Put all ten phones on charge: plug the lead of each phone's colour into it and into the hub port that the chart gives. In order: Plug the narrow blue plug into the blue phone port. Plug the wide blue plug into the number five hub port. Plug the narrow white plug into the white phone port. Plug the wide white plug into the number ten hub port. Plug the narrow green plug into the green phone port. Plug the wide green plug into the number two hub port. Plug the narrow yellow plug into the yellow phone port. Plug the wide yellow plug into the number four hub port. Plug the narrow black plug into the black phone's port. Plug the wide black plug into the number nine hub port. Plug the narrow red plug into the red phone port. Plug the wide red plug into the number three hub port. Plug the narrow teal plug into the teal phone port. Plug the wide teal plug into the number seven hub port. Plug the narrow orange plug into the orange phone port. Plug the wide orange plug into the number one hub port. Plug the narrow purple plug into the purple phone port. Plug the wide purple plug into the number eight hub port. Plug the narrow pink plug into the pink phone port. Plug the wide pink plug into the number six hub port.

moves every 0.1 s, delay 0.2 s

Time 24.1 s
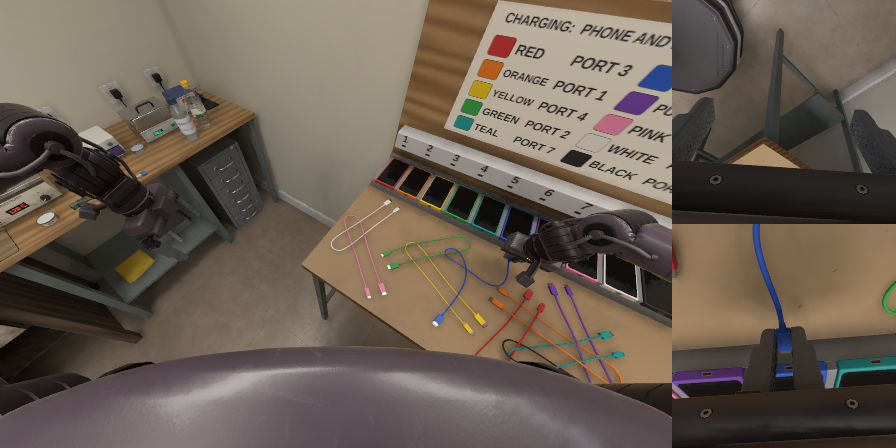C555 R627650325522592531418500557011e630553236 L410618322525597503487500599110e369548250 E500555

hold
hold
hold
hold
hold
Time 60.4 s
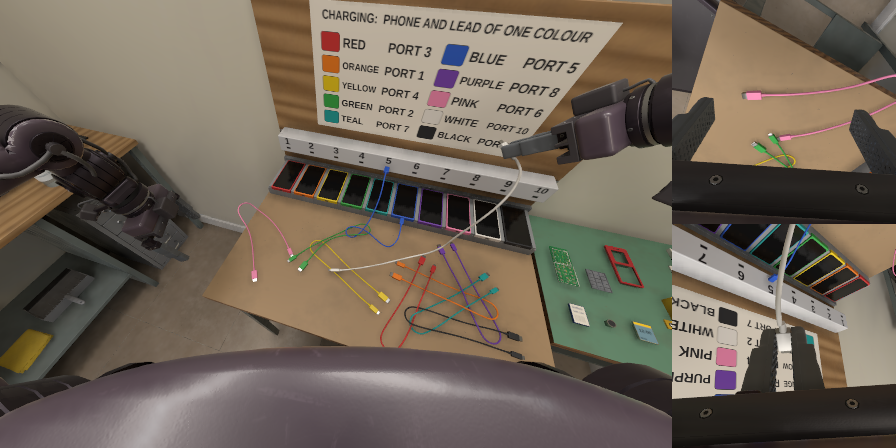C555 R572560327469575558412499453011e631548238 L410620321525597503487500599110e369549250 E500555

R577534481478545486500e465386455
R567553483477540484500e470393475
R553574488479533484500e477414494
R539589492482525486500e485437509
R529597493487518490500e493464518
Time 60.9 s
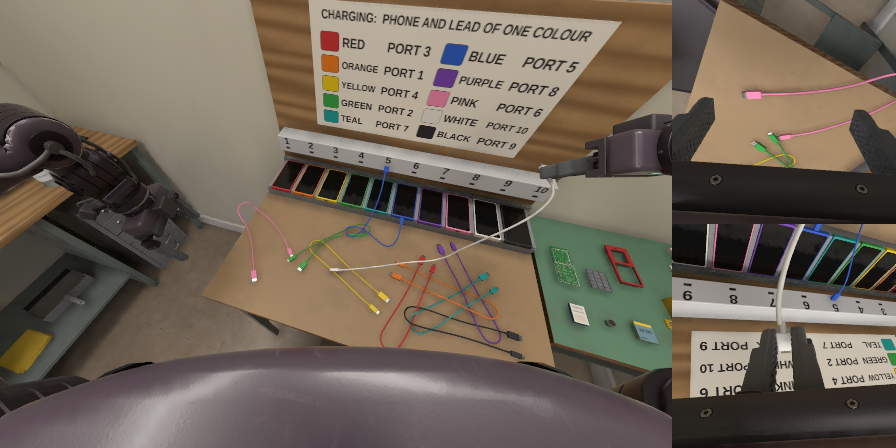C555 R592569323484581557401488489011e627539219 L410618322525597503487500599110e369549251 E500555

R520590493493512495500e501491520
R512569494498507500500
R510562495498506501500
R509563495498506500500
R508563497498505500500
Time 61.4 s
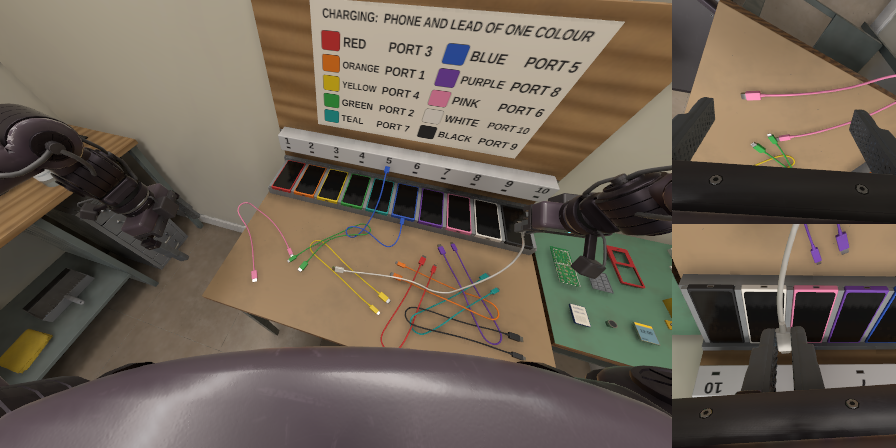C555 R605611321508590542402500518011e626526225 L410619322525597503487500599110e369549250 E500555

R508561501498505501500
R509553510
R510540521499502500500
R509524525
R507510524
